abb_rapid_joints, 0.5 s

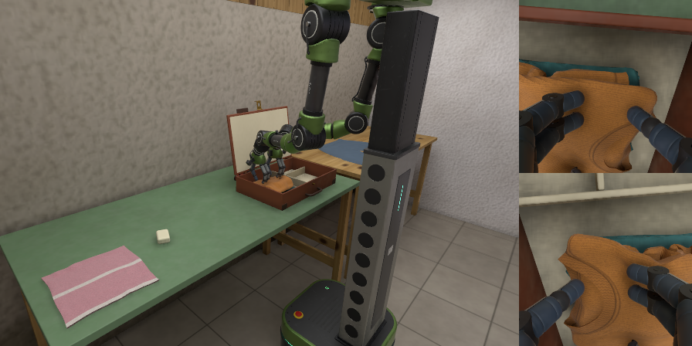R joints -24 3 79 -13 -48 -149, 489 -44 76, -8 8 -99, -100 -1 8, 41, tips 0 -29 145, 12 29 146, -12 29 147. L joints -20 1 81 -10 -48 -154, 489 68 75, -9 -9 -99, 100 -1 -8, 41, tips 0 30 145, 12 -29 147, -12 -28 146. Torso joints 820. Base. Camera -514 1168 665, 63 -69 -35, -73 -68 2
T_ROB_R: MoveAbsJ [-24.1,2.7,79.3,-13.3,-48.3,-149.0], vmax, fine, tool0;
T_ROB_R: g_MoveTo 41.3;
T_ROB_R: Set_thumb [0.0,-29.4,145.1];
T_ROB_R: Set_index [11.5,28.8,146.4];
T_ROB_R: Set_middle [-11.5,29.1,146.5];
T_ROB_L: MoveAbsJ [-20.4,1.2,80.8,-10.2,-47.7,-153.6], vmax, fine, tool0;
T_ROB_L: g_MoveTo 41.2;
T_ROB_L: Set_thumb [0.0,29.9,145.4];
T_ROB_L: Set_index [11.5,-28.7,146.6];
T_ROB_L: Set_middle [-11.5,-28.2,146.4];
Set_torso [820.0];
Set_base [0.0,0.0,0.0];

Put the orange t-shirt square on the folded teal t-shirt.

T_ROB_R: MoveAbsJ [-24.0,3.8,74.5,-14.1,-44.8,-147.7], vmax, fine, tool0;
T_ROB_R: Set_thumb [0.0,-29.5,145.1];
T_ROB_R: Set_index [11.5,28.4,146.4];
T_ROB_R: Set_middle [-11.5,29.1,146.6];
T_ROB_L: MoveAbsJ [-20.4,2.3,76.1,-11.0,-43.9,-152.5], vmax, fine, tool0;
T_ROB_L: g_MoveTo 41.6;
T_ROB_L: Set_thumb [0.0,30.0,145.3];
T_ROB_L: Set_index [11.5,-28.1,146.5];
T_ROB_L: Set_middle [-11.5,-29.1,146.4];
Set_base [0.0,0.2,0.0];
